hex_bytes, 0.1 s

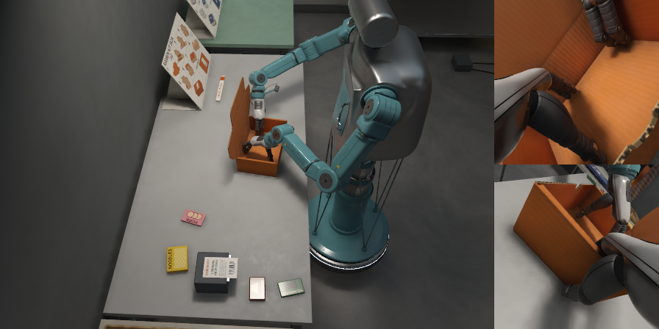R 31 1465 1481, -1 100 -6, -7 -6 -100, 17, tips 15 30 125, 21 62 125, 4 63 125. L 24 1465 1316, -3 100 -1, 88 2 -48, 96, tips 15 12 123, 21 -106 124, 4 -106 125. Base. Camera 1485, -1 76 65, 100 2 0

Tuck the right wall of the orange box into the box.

800800800800800800D32800800800800800800800800800800800800800800800000800800800800800800800800800829800800
